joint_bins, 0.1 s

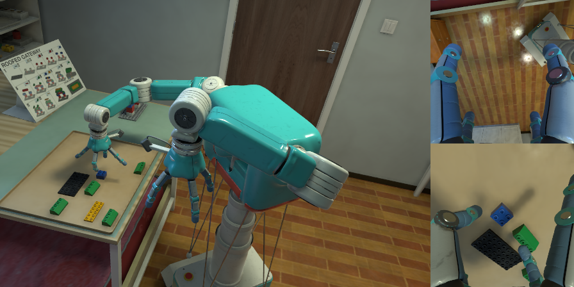R joints 63 54 -54 90 79 -95 -11, 508 -288 840, -2 0 -100, 55 83 -1, 73, tips 0 -43 123, 96 0 109, 0 43 123, -94 0 111. L joints 122 72 -86 84 -60 108 -49, 451 314 1179, 0 0 -100, 1 -100 0, 126, tips 0 73 123, 73 0 123, 0 -73 123, -73 0 123. Torso joints 378. Base. Camera 709 817 1702, -45 -70 -55, -88 46 14

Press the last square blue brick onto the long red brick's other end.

125 127 123 127 125 136 128 115 128 133 128 128 128 128 128 123 128 128 128 128 128 128 128 128 128 128 128 255 128 128 128 128 128 128 128 128 128 128 128 128 128 128 128 128
